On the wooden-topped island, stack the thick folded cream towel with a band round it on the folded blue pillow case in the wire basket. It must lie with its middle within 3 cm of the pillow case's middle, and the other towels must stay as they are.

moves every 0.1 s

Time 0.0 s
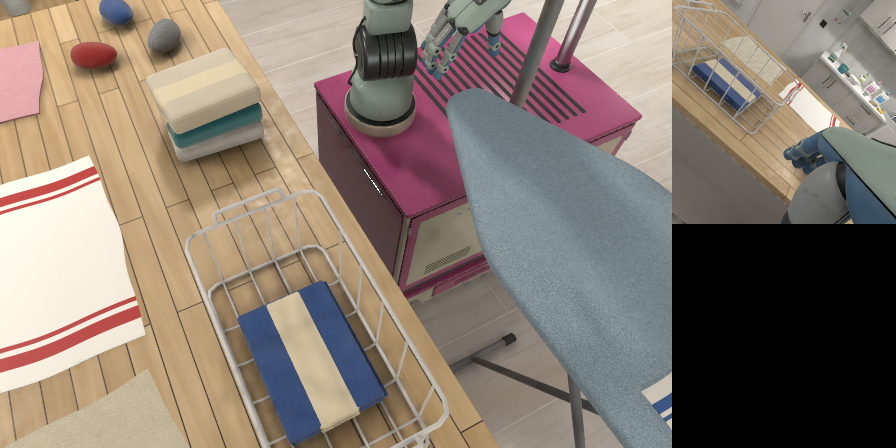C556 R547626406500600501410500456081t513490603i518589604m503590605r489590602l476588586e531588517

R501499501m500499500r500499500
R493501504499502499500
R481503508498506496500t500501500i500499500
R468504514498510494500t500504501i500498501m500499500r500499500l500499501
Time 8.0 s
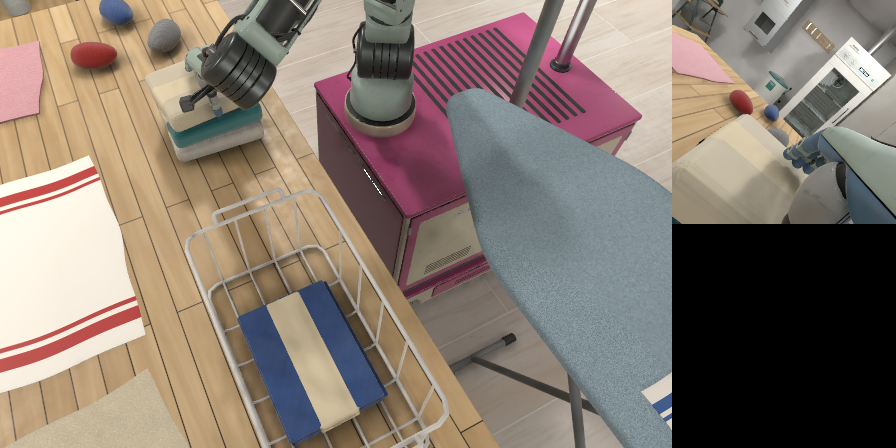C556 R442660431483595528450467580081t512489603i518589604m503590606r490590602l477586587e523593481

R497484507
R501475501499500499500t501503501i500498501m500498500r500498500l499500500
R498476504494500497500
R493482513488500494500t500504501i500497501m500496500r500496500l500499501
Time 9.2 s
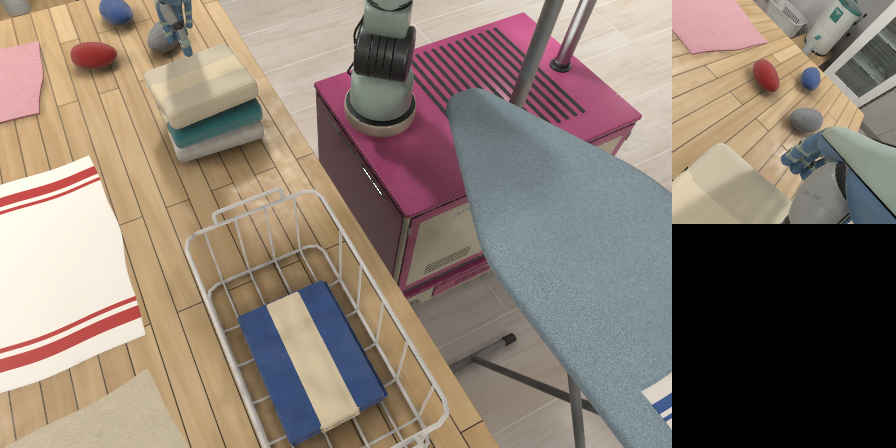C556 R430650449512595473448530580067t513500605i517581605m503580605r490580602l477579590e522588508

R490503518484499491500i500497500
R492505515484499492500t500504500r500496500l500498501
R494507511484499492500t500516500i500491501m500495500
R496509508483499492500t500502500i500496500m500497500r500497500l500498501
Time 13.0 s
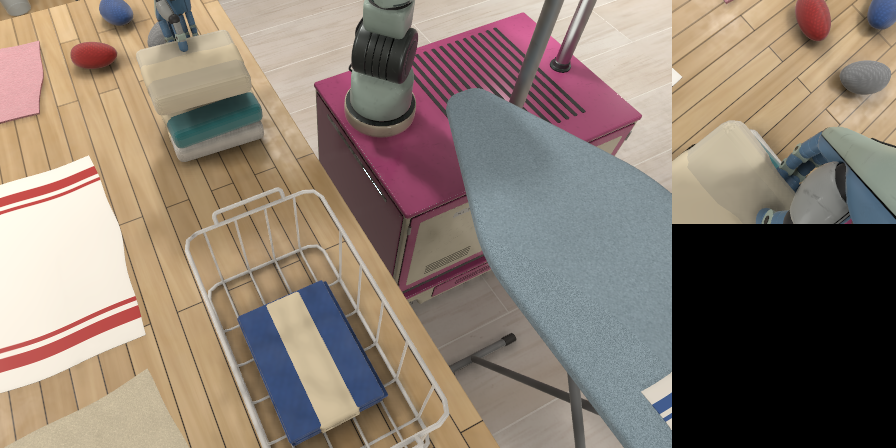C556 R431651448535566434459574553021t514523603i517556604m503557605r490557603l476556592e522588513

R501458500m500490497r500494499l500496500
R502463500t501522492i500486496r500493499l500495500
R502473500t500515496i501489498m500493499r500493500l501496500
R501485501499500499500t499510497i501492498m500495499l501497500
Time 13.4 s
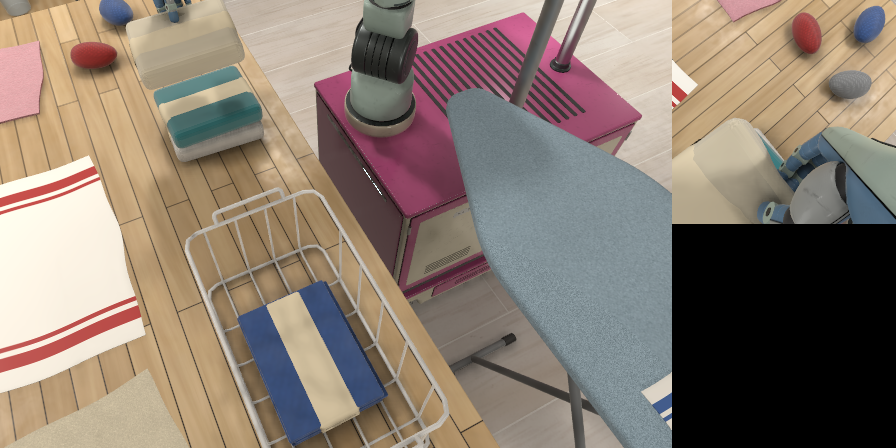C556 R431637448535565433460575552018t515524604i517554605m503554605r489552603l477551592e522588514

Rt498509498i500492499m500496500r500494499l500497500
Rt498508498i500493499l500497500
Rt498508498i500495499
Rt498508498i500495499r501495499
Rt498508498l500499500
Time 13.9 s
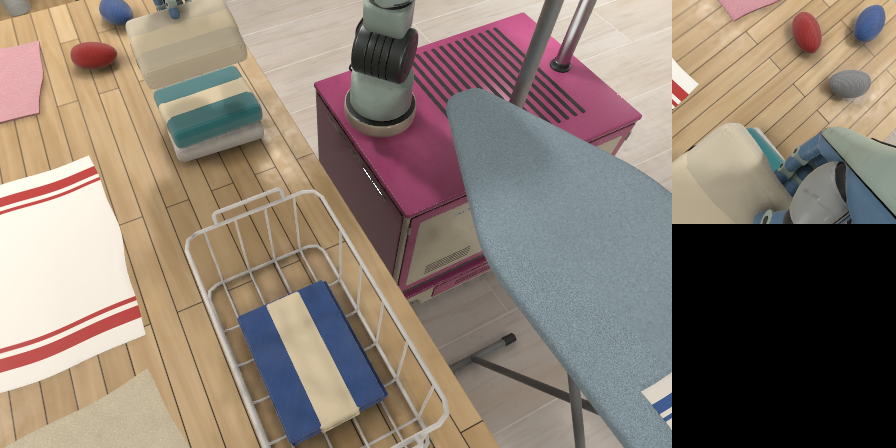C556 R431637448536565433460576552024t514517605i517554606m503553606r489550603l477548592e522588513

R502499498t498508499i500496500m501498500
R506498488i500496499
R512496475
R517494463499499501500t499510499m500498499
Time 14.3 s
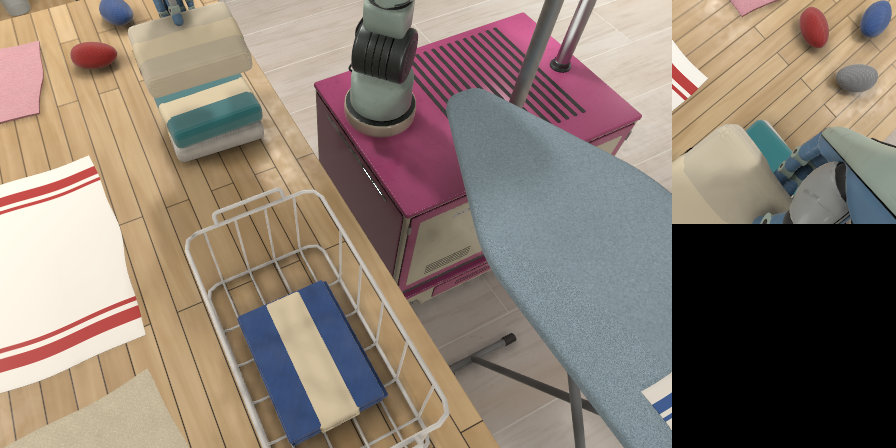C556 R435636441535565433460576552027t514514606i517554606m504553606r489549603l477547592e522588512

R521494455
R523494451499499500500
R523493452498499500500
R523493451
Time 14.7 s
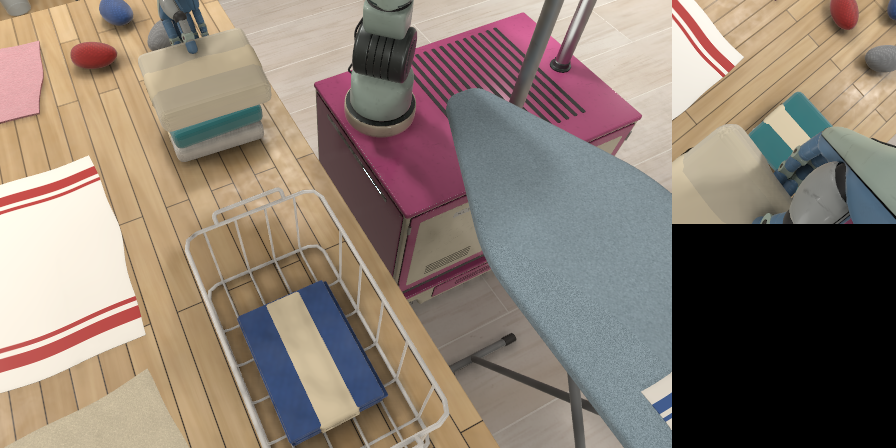C556 R444634420536564432459576550028t514513606i517554606m503553606r489549603l477547592e521588507

R522493452498499500500
R522494452
R522494452499499500500e500503473
R523496451499499500500
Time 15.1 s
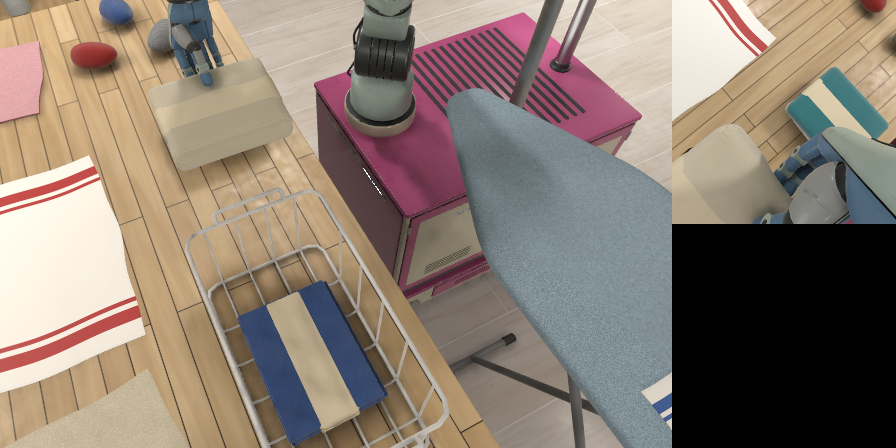C556 R453632398537563432458577548028t514513606i517554606m503553606r489549603l477547592e521589497

R524497450498499500500
R522498452498499500500
R522499452
R524500450499499499500
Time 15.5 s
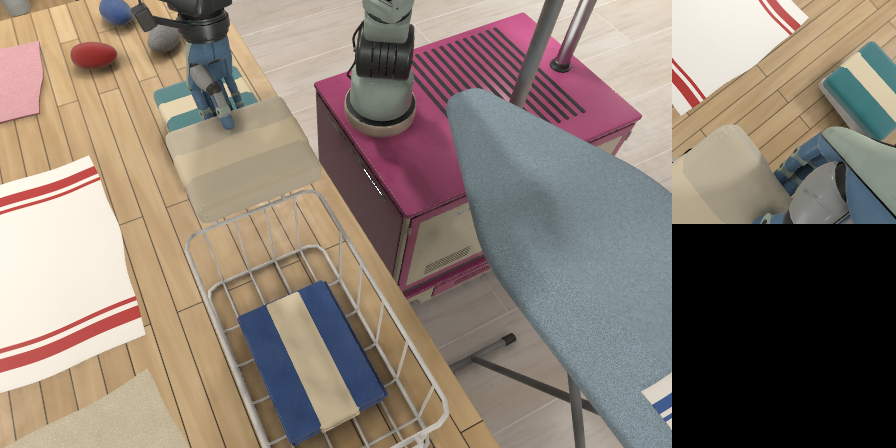C556 R463632377538562432457577547028t514513606i517554606m503553606r489549603l477547592e521592484

R523501451
R522502452499499500500
R522502452
R523503452
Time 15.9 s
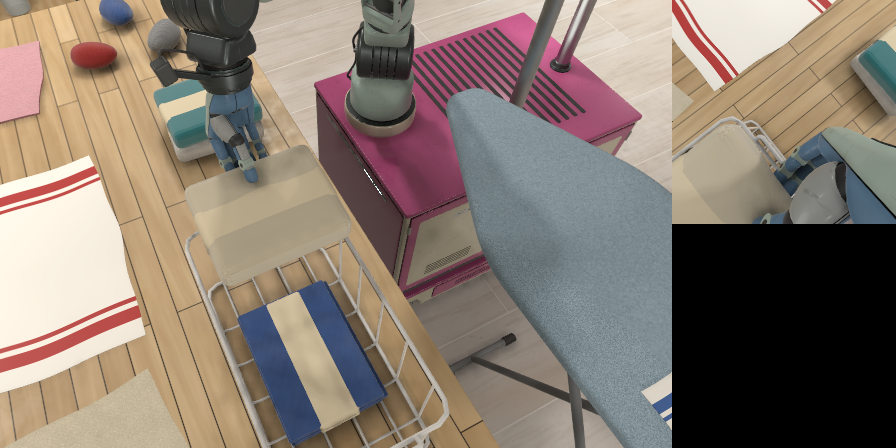C556 R472633355539562432457578546028t514513606i517554606m503553606r489549603l477547592e520597469

R523504452499500500500
R522505452
R520508456
R514523470499499500500e505514476
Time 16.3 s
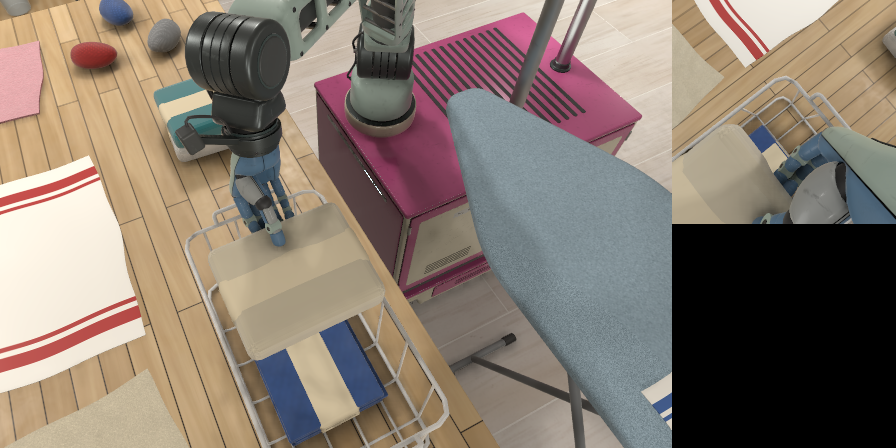C556 R481638335539562432457578546028t514513606i517554606m503553606r489549603l477547592e520606452

R507538486
R504544495
R502545498
R502542498
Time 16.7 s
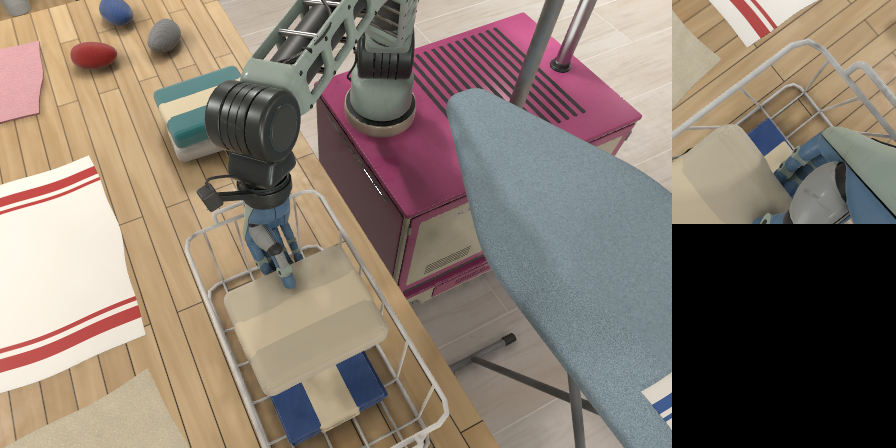C556 R482657332539561432456578545028t514513606i517554606m503553606r489549603l477547592e523607449

R502539498
R502533499
R502527500
R501520500
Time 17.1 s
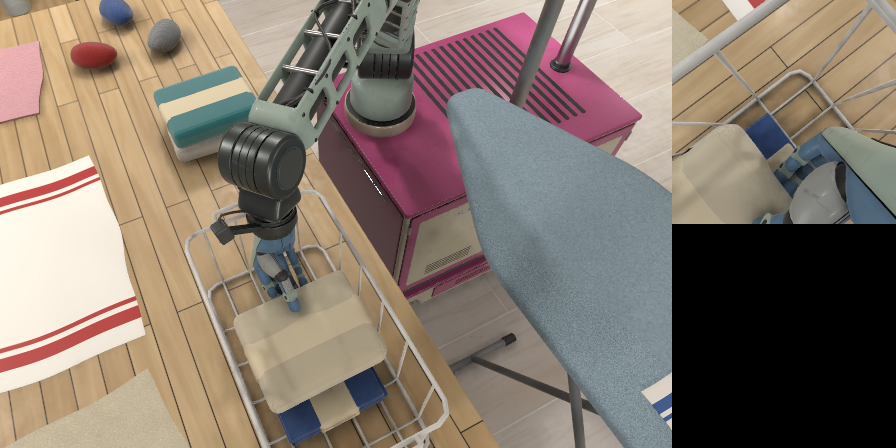C556 R483671331539561431456578545028t514513606i517554606m503553606r489549603l477547592e523608448

R500515501
R500507501
hold
hold
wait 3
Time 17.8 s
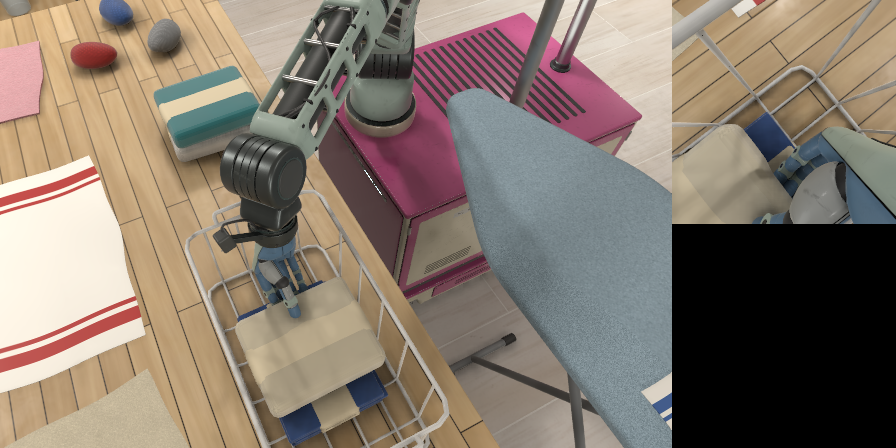C556 R483674331539561431456578545028t514513606i517554606m503553606r489549603l477547592e523609447

R500498502
hold
hold
hold
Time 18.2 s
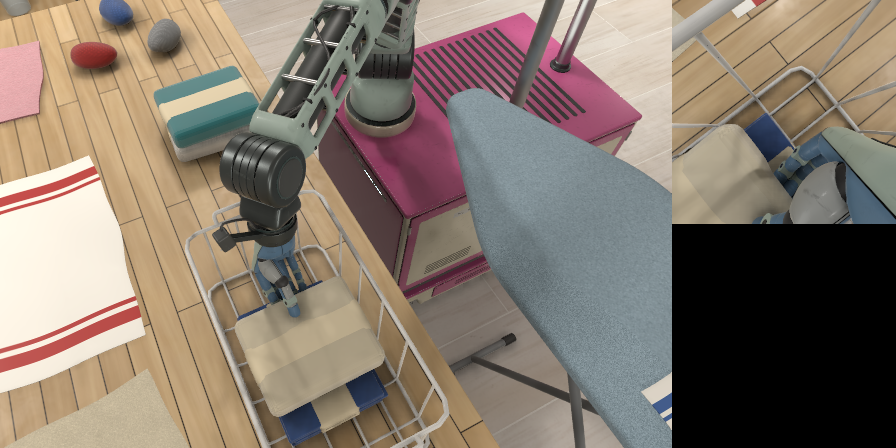C556 R483674332539561431456578545028t514513606i517554606m503553606r489549603l477547592e523609447

R501498501t499510498i500498499m500499499r500498499l500501500
R501497501t499509499i500500499m500501500r500502499l500506500
R501497502t499502499i500508500m500510500r500513499l500515500
R500497502t499506499i500503500m500505499r500509499l500511500
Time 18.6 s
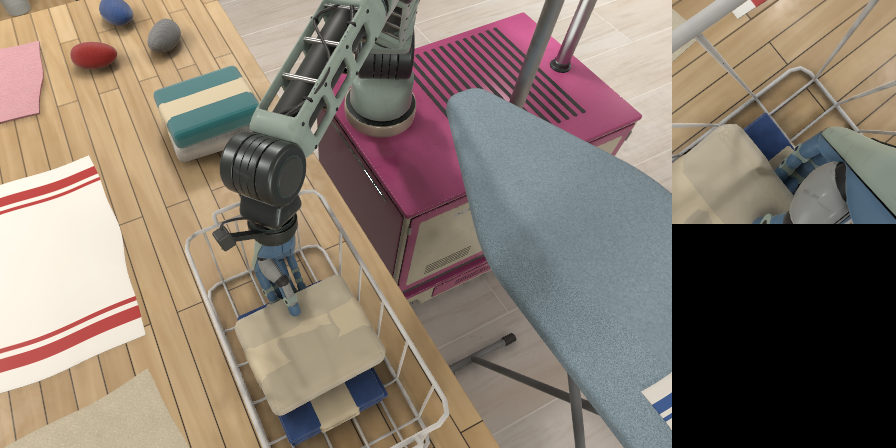C556 R483674332539561431456578545035t514513605i517560606m503560606r489557603l476557592e523609447

R500497503t498498499i500510500m500512499r501514499l500513500
R499496503t499503499i500503499m500504499r500506499l500506500
R499496504t499494499i500512499m500511499r500511500l500512500
R499496505t500498500i500503500m500502500r500502500l500505500
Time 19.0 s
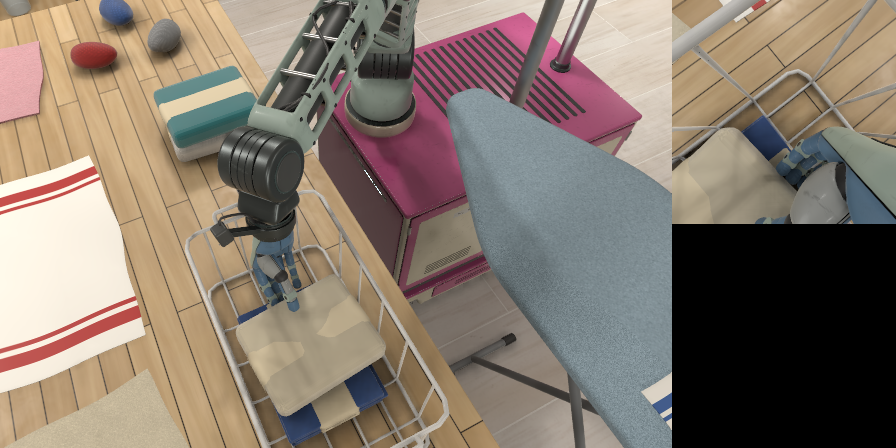C556 R482673333539561431456578545045t512512604i518569605m503570605r489569602l476570592e523608448

R499495505t500491500i500507500m500506500r500507500l501507500
R498492505t500496500i500501500m500501500r500503500
R499485504t500493500i500505500m500506500r500507500l501505499
R500476502t500497500i500503500m500503500r500503500l500503499
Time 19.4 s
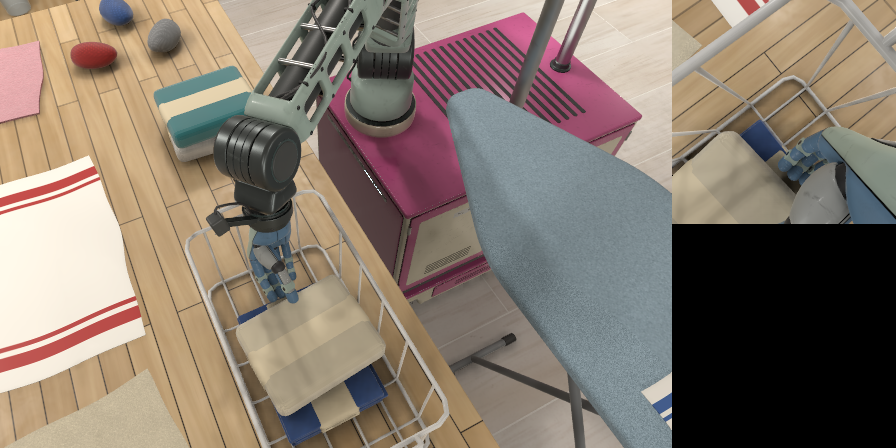C556 R482668334539561431456578545056t512505605i518574605m503574605r489574602l477575592e523607450

R501465502t500493500i500507500m500507500r500507500l500507498
R500457502t500496500i500503500m500503500r500503500l500504499
R500453503t500491500i500508500m500508500r500508500l500507497
R500453502t500496500i500504500m500504500r500504500l500503499
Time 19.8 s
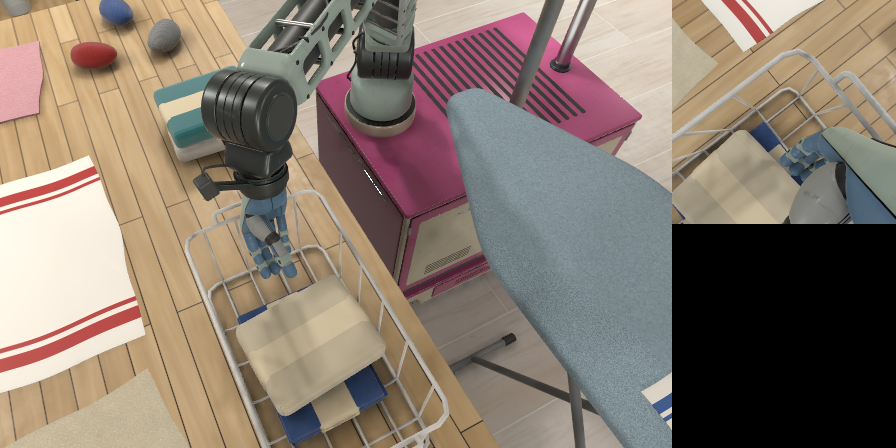C556 R481650335539561431456578545071t512497605i518581606m503581605r489581602l477581589e522606451

R500456502t500492499i500506500m500509500r500509500l499506497
R500458502t500496500i500504500m500505500r500505500
R501467502t500494499i500506499m500507500r500506500l500505497
R501477502l500504498
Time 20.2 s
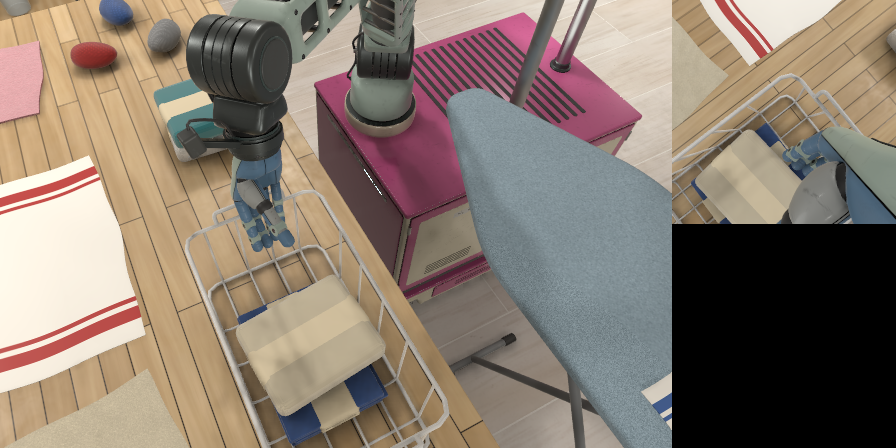C556 R481635335539561432456578545081t512491604i518587605m503588605r489588602l477585587e520607450

R501487502
Rr500501500
hold
hold
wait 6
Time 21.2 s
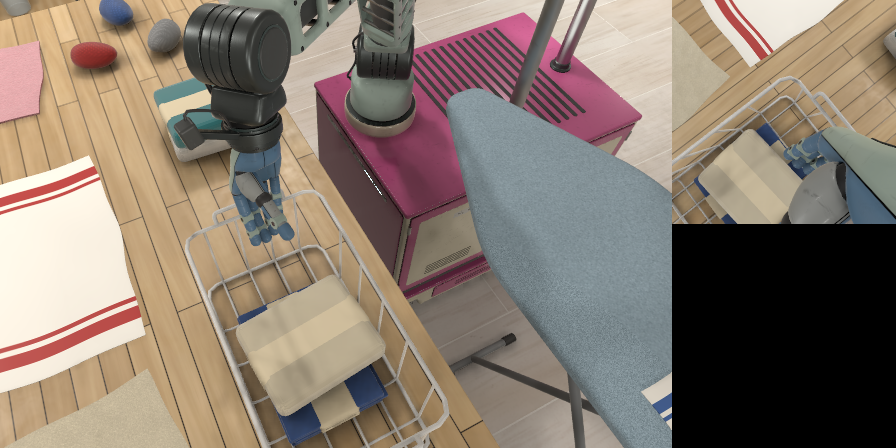C556 R481633335539561431457578545081t512490603i518589604m503590605r489590602l476588586e519607450

hold
hold
hold
hold
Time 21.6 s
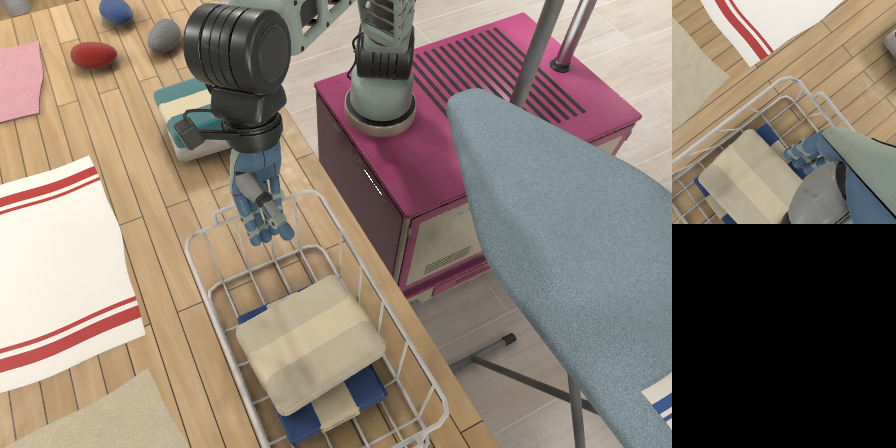C556 R481633335539561431457578545081t512490603i518589604m503590605r489590602l476588586e519607450

hold
hold
hold
hold
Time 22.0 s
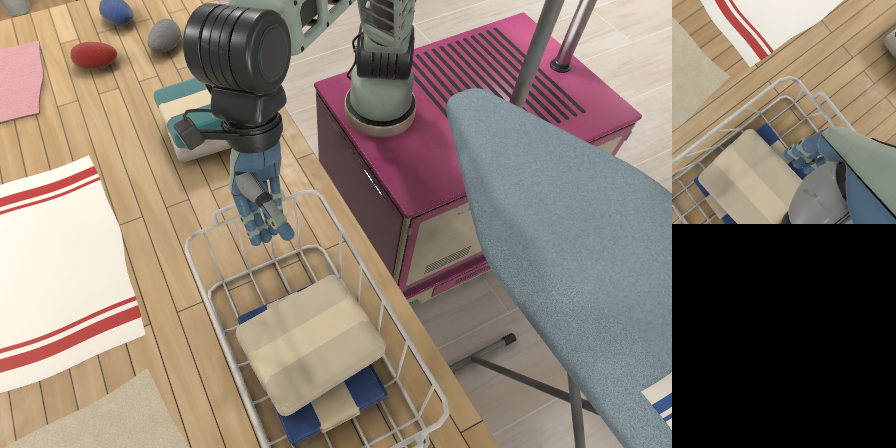C556 R481633335539561431457578545081t512490603i518589604m503590605r489590602l476588586e519607450

done
